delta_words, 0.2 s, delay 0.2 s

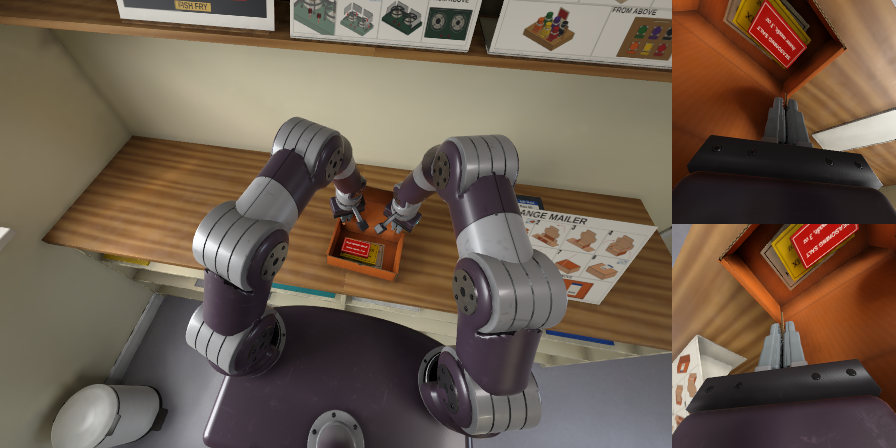R 197 724 444, 8 98 17, -76 -5 65, 7. L 31 724 483, -2 98 20, -96 3 -27, 6. Base. Head 12 58. Camera 907, 0 85 53, 100 0 0

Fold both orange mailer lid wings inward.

R left 1 down 1 tipaway 0 open 1 L left 26 up 7 near 2 cw 4 open 27 B500500500
